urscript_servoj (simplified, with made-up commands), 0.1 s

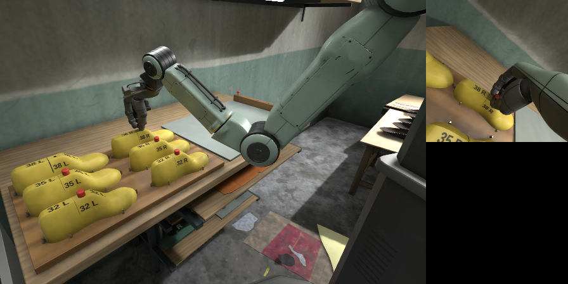R joints -52 24 105 -17 -90 19, 501 464 114, 8 2 -100, 89 45 8, 7, tips 20 43 148, 31 68 149, 7 69 149, -13 52 68. Torso joints 661. Base. Camera -256 448 444, 83 -28 -48, -31 -95 2
servoj([-0.9096, 0.4181, 1.8265, -0.3045, -1.5731, 0.3309])
rq_move(240)
set_thumb([0.020, 0.043, 0.148])
set_index([0.031, 0.068, 0.149])
set_middle([0.007, 0.069, 0.149])
set_ring([-0.013, 0.052, 0.068])
set_torso([0.661])
set_base([0.000, 0.000, 0.0000])

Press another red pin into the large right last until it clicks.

servoj([-0.9068, 0.4453, 1.8417, -0.3036, -1.6125, 0.3166])
rq_move(238)
set_thumb([0.020, 0.042, 0.148])
set_index([0.031, 0.069, 0.149])
set_middle([0.007, 0.070, 0.149])
set_base([0.000, 0.000, 0.0003])
